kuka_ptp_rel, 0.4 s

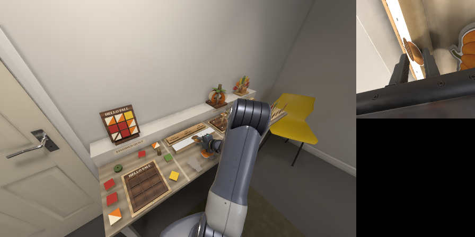R joints 37 43 106 104 47 -55, 542 -165 49, 82 27 -50, -48 -15 -87, 27. Torso joints 419. Base. Camera 25 129 664, 78 -21 -59, -26 -96 0

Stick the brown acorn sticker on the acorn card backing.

PTP_REL {A1 -0.01, A2 0.07, A3 -0.02, A4 0.41, A5 0.05, A6 -0.43}
GRIP(0.7)
